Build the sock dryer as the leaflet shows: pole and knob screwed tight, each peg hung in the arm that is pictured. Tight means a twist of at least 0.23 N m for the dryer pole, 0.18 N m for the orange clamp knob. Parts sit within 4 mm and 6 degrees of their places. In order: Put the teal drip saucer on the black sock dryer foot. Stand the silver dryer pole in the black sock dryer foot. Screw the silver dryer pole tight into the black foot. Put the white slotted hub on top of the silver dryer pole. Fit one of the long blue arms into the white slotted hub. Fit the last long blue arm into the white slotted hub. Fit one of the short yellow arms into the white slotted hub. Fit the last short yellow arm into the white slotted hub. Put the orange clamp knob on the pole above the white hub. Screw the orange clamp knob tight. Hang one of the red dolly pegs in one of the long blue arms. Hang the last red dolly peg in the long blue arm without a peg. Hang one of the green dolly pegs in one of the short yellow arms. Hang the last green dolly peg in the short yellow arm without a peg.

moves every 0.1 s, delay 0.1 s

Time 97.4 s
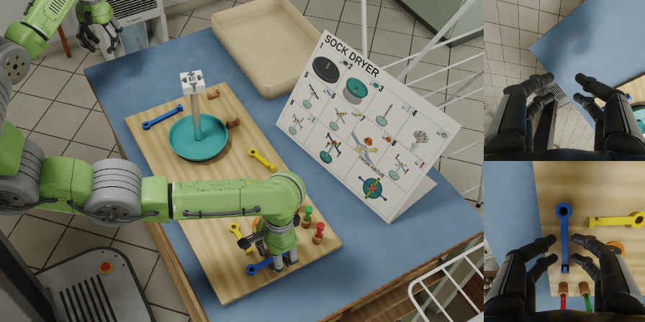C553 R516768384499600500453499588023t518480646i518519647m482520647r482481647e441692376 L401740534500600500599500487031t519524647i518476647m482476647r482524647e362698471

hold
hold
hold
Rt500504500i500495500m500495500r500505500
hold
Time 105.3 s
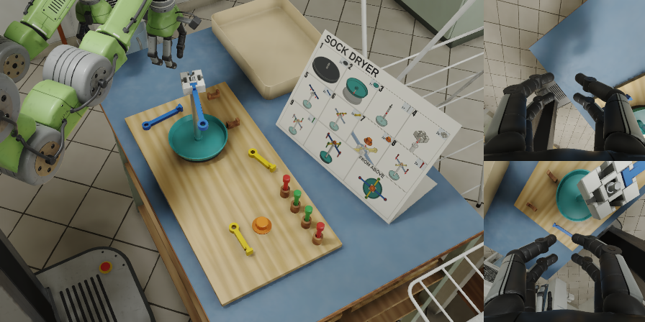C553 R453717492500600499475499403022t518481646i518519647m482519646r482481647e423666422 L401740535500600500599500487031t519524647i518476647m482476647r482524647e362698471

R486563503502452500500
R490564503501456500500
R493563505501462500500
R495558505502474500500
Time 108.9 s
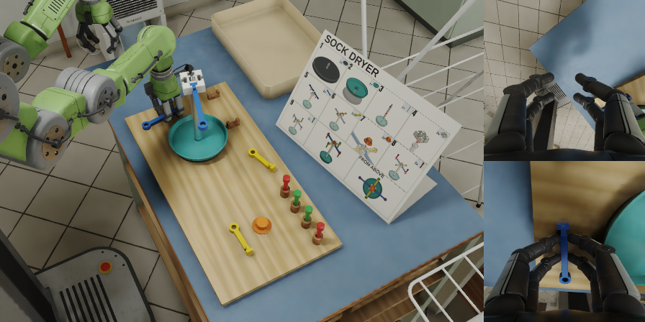C553 R447770496500600500558500418010t518487646i518512647m482512647r482487647e421683427 L401740534500600500599500487031t519524647i518476647m482476647r482524647e362698471

Ri500487494m500487494r500513494
Rm500488495
Ri500488495
hold
hold
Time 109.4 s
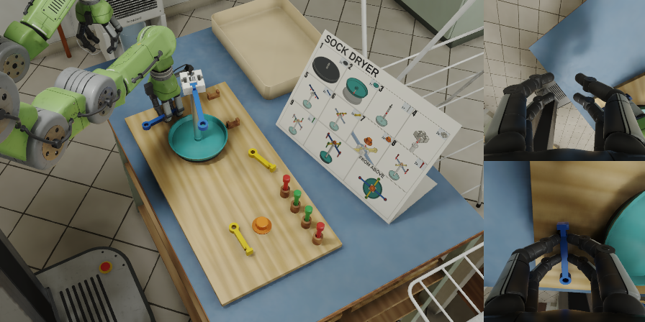C553 R447770496500600500558500418007t518488646i518511646m482511646r482488646e421683427 L401740534500600500599500487031t519524647i518476647m482476647r482524647e362698471

R500487499
R501474499500502500500
R503461499500511500500e500488495
R506453499500522500500
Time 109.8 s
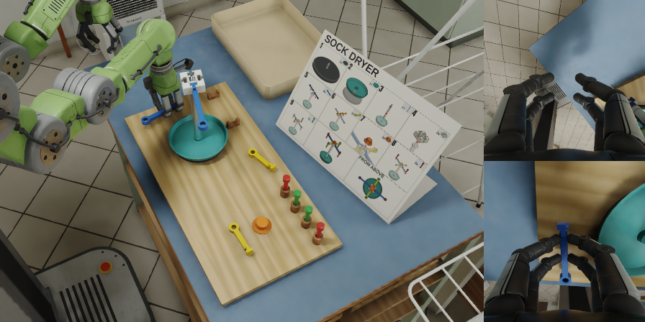C553 R447761496500600500553500415007t518488646i518511646m482511646r482488646e421681425 L401740534500600500599500487031t519524647i518476647m482476647r482524647e362698471

R510447501501536500500
R513446502501547501500
R515444502500552501500
R515442501500554501500
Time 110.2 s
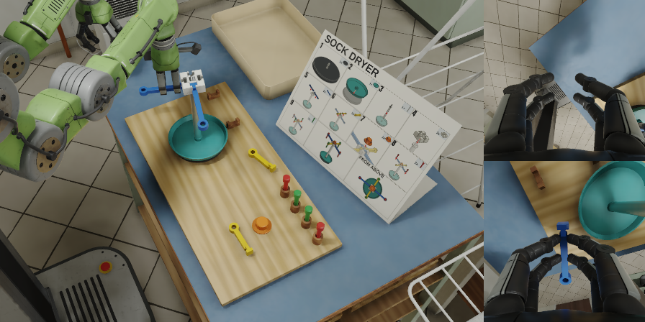C553 R452739497500600502495502400007t518488646i518511646m482511646r482488646e423675425 L401740534500600500599500487031t519524647i518476647m482476647r482524647e362698471

R515440497500554501500
R515441491501553502500
R517445483501552502500
R518453477500549502500
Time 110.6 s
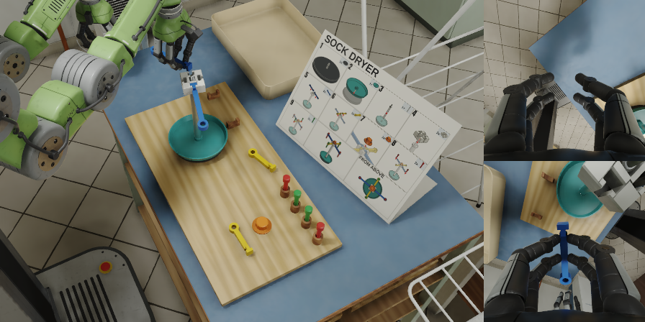C553 R458718496500600504435503424007t518488646i518511646m482511646r482488646e425670424 L401740534500600500599500487031t519524647i518476647m482476647r482524647e362698471

R517465475499543502500
R515477478499534502500
R510492484499523502500
R506502491500513501500e502500495
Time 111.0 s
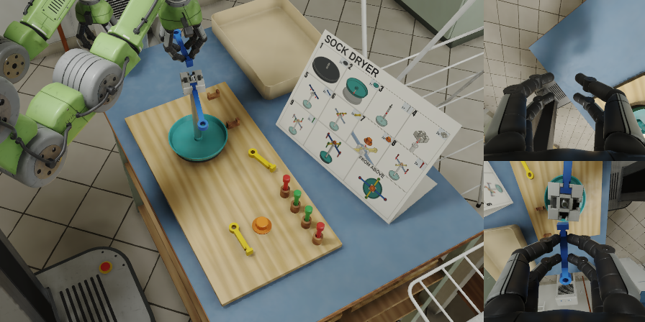C553 R465705487500600504404501471007t518488646i518511646m482511646r482488646e428666420 L401740534500600500599500487031t519524647i518476647m482476647r482524647e362698471

R502506495500506500500e501502499
R500503497499502500500e501502500
Re501501502
hold
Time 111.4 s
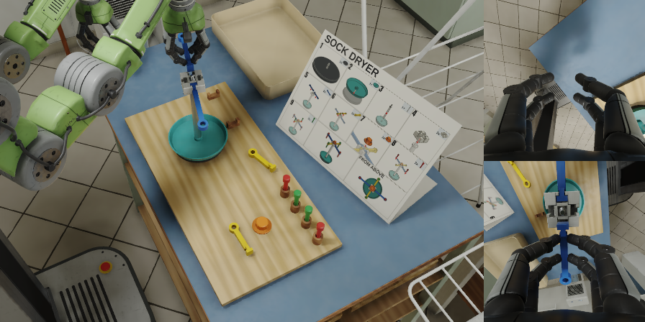C553 R466707485499600504402500479007t518488646i518511646m482511646r482488646e428667419 L401740534500600500599500487031t519524647i518476647m482476647r482524647e362698471

hold
R500500498
R500502497501499500500
R499504497
R499505497
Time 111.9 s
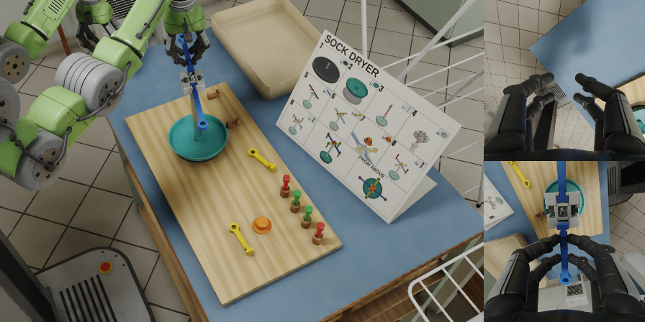C553 R466708485499600504402500478007t518488646i518511646m482511646r482488646e428667419 L401740534500600500599500487031t519524647i518476647m482476647r482524647e362698471

R499505498
R500505499
R500505499
R500505499
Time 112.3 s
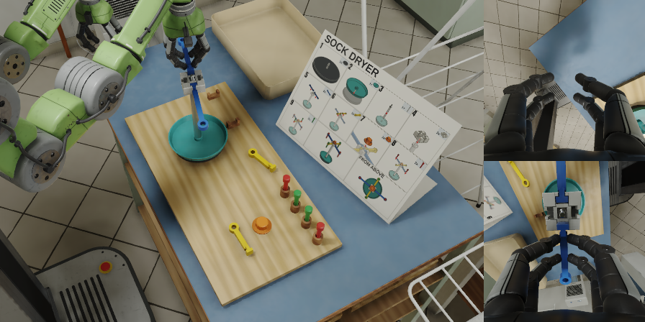C553 R466710485499600504402500478007t518488646i518511646m482511646r482488646e428669418 L401740534500600500599500487031t519524647i518476647m482476647r482524647e362698471

R499505498
R499505498501500500500
R499506498
R500506498
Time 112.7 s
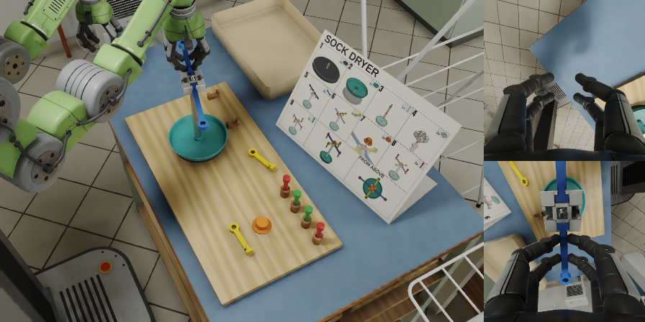C553 R466713485499600505403500478007t518488646i518511646m482511646r482488646e428671418 L401740534500600500599500487031t519524647i518476647m482476647r482524647e362698471

R500505498
hold
hold
hold
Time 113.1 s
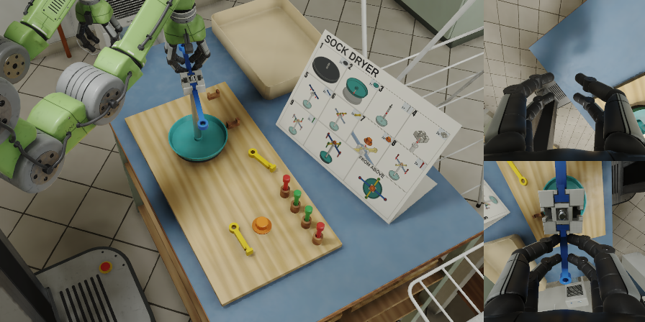C553 R466715485499600505402500478007t518488646i518511646m482511646r482488646e428672418 L401740534500600500599500487031t519524647i518476647m482476647r482524647e362698471

Rt500504499i500494498m500494498r500506498
Rt500499500i500499500m500499500r500501500
Ri500501500m500501500r500499500
R499497498t500499500i500502500m500502500r500499500
R499487498t500498499m500502499r500498499
R501476497t500497500i500503500m500503500r500497500
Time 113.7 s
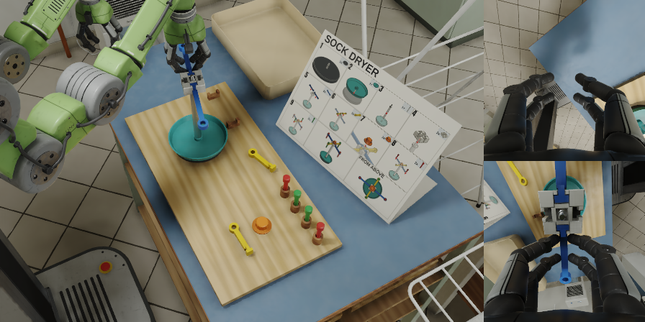C553 R466714485499600505402500478011t518486646i518513647m482513647r482486647e428672418 L401740534500600500599500487031t519524647i518476647m482476647r482524647e362698471

R506470492500500500500t500495500i500506500m500505500r500495500
R513473483
R525484468499498500500r500497500
R536497455m500502500
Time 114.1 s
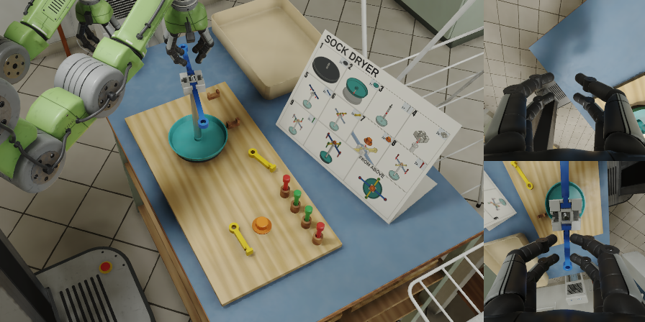C553 R468704482499600505402501478020t518481646i518518647m482518647r482482647e429666417 L401740534500600500599500487031t519524647i518476647m482476647r482524647e362698471

R541508448499498500500r500499500
R541515446499497500500e511505474
R538521446498497500500e509508475
R534524446498497500500e507511476
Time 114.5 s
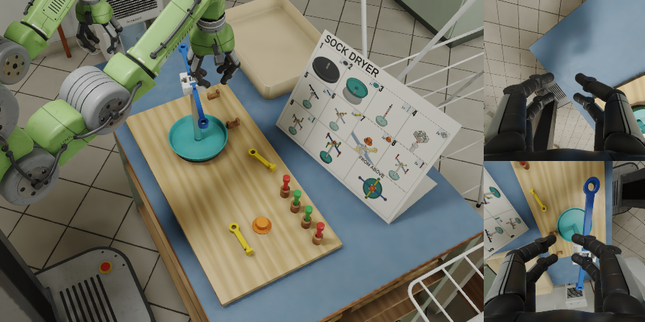C553 R486707459499600504404500474023t518481646i518519647m482519647r482481647e435667404 L401740534500600500599500487031t519524647i518476647m482476647r482524647e362698471

R528529446498496499500e503515475
R522533445499495499500
R512538445499495499500
R504541445498494499500
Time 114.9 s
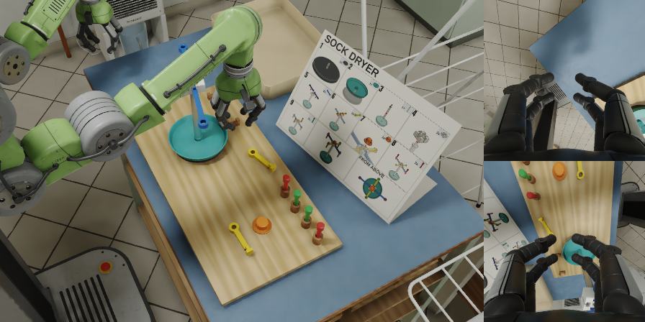C553 R497718440499600502405500469023t518481646i518519647m482519647r482481647e435672396 L401740534500600500599500487031t519524647i518476647m482476647r482524647e362698471

R499544447498493499500
R497545448499493499500
R497546449499494500500
R498546450499494500500
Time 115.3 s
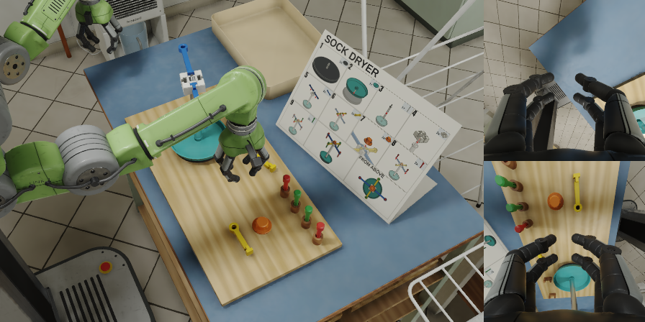C553 R498736418500600501408500460023t518481646i518519647m482519647r482481647e428682385 L401740534500600500599500487031t519524647i518476647m482476647r482524647e362698471

R500547455499494499500
R501546463499495499500
R500538475
R500527487500499499500
